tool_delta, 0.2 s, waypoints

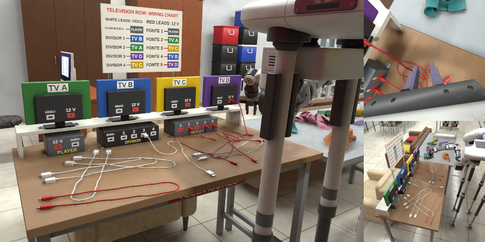R 374 330 1534, 17 87 47, 94 1 -35, 27. Base. Camera 467, 1 25 97, 100 -3 0

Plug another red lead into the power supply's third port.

R484504525480500536500 B500500500
